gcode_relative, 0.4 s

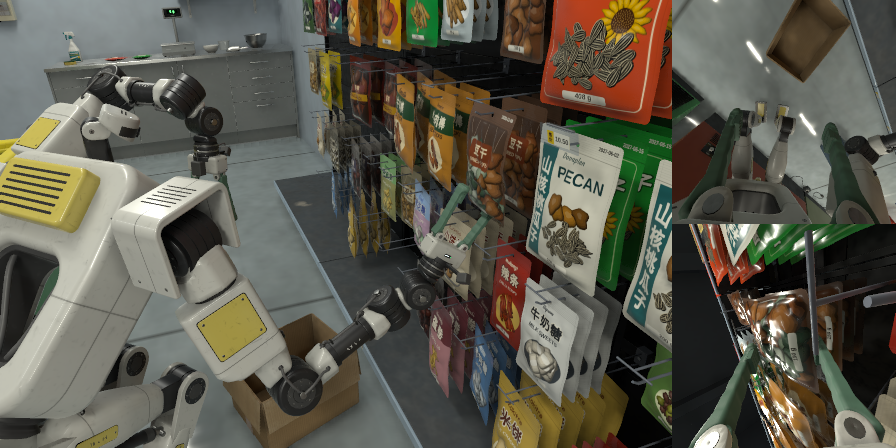R 599 -736 909, 40 -40 82, 58 -59 -57, 80. L 464 -65 822, -13 0 -99, 0 -100 0, 124. Camera -396 -939 1334, 78 45 -43, 47 -88 -6

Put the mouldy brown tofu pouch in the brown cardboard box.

T1 G91 G1 X-1.6 Y1.2 Z0.3 A0.0 B0.0 C0.0 S40.4
